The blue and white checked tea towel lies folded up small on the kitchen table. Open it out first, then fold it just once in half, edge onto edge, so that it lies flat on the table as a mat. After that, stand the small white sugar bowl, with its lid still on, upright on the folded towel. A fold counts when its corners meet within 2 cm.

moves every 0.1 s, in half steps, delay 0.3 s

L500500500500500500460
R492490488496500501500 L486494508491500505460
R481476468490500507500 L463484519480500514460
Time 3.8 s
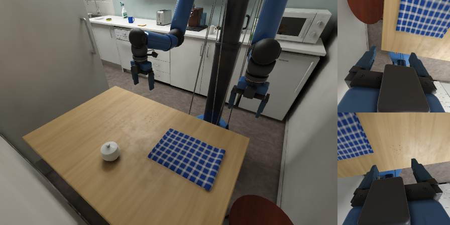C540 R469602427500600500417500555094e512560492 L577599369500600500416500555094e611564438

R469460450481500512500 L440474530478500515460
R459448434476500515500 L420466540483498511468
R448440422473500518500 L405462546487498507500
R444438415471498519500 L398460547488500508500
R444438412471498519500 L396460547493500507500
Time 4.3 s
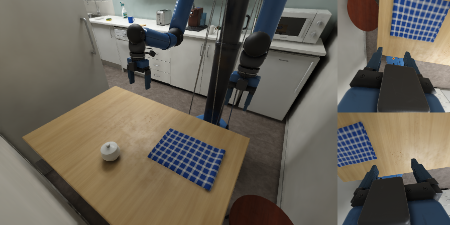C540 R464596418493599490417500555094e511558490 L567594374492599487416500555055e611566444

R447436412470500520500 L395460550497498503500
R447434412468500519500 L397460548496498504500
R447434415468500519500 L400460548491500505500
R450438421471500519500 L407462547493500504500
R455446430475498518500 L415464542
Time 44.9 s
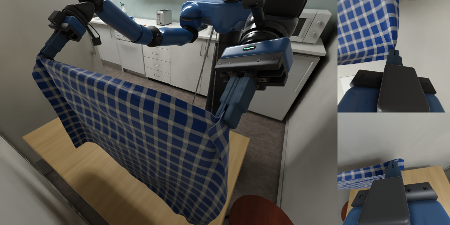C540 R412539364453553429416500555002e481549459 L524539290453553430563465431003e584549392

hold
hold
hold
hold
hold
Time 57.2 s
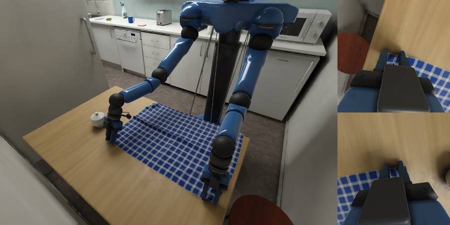C540 R421663386473590464420500560024e487609469 L541663311484590459407500537034e590613405

R503502497500500500493 L496504501501500501490
L499504501501500499493
R501504499500500500495 L499504501501500499493
L500504500500500500500
R500502500
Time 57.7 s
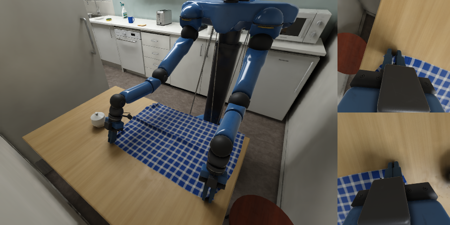C540 R423663385474590465420500560005e488608468 L539663312483590459407500537008e589613405

hold
R499500499 L499500499
R494480497493498504500 L499482493493502504500
R489452494486498511500 L500454486487502510495
R483422494486500511500 L502424482486504511500
R482398490487500510500 L499398476486504508500
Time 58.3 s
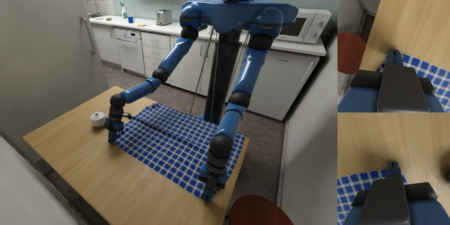C540 R423663385474590465420500560002e488608468 L539663312483590459407500537005e589613405

R481382485491498505500 L495384472490504504500
R479374481494498506500 L491374470494506503500
R479368481493500507500 L489368471490506504500
R482366481488500511500 L489368471484506507500
R482366481486498511500 L489366471483504508500
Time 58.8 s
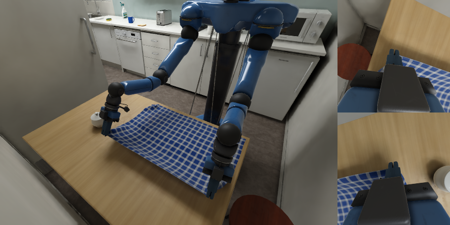C540 R419642382468583454419501558002e488610469 L538642307475583450409497541003e590612404

R484366480486498511500 L491366473484504507500
R481366480487500512500 L491366473483506508500
R481368480487500512500 L491368470483504508500
R482368478484498512500 L491368470483504508500
R484366480484498512500 L489368471481504507500
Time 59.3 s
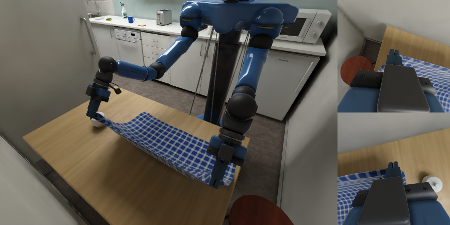C540 R415606376463574444418501557002e483596464 L533606300467575442412496547003e587597397

R483372483487500512500 L491372473483504505500
R483380485488500511500 L491378476484504507500
R483390485488500511500 L492392477484504507500
R485402487490500510500 L495404480486502505500
R488418490491500508500 L496418482489502503500
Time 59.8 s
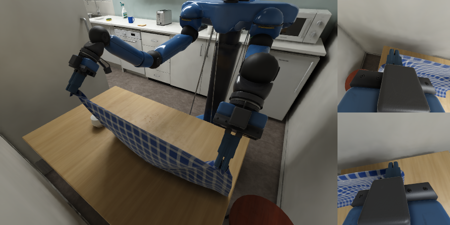C540 R412574370458563435417501556002e480577460 L530575293459563434414497551003e585577391

R489430491493500507500 L498430483491502503500
R489444494494502506500 L499444487491500503500
R494458500496502504500 L503458494493500501500
R508486520503500500500 L515488513500500497500
R520514542509500497500 L530514535507498493500
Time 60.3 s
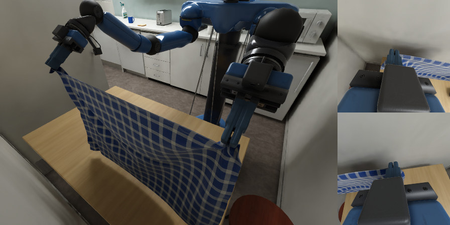C540 R409547365454553429416500555002e479558460 L526547288453553430417499555003e585558390

R531534559510502496500 L542534553510498493500
R539542573510502496500 L551542565509498495500
R547546585507502496500 L558548575506498494500
R551548589 L562548582
R554556592504500499500 L564554585503498497500
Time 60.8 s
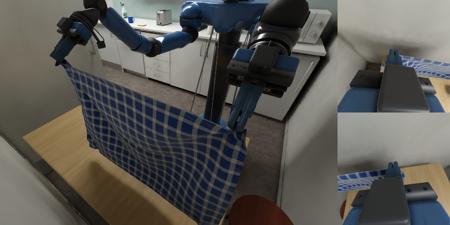C540 R414545372454555430416500555002e479565460 L531545295453555431417499556003e586565390

R553562593509500497500 L564562588506500494500
R553570590 L561572585506500494500
R552578586 L559580579
R547586582 L558586575501498499500
R545590579500502500500 L556590574500498500500
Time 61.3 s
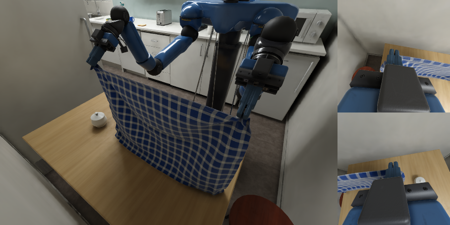C540 R429559395456559432416500555002e481594465 L546559317455558433417499556003e590594394

R543592577499502501500 L555592572497498500500
R543592577498500504500 L552592572496498501500
R542590576501500501500 L551590571499498499500
R542586573506502497500 L551586568504498496500
R538578566507502496500 L547578561506498494500
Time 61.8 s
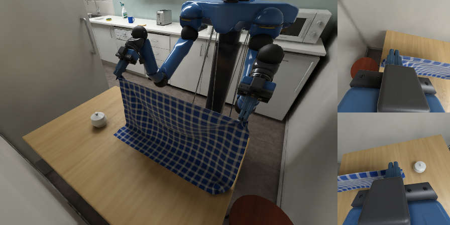C540 R443582416456558432416501555002e490622479 L560583339454558433417499556003e599622407

R532570557507502496500 L541570552506500494500
R524558549507502499500 L534558542506500494500
R519548540507500499500 L527548535504498496500
R512532527 L519532523503498497500
hold
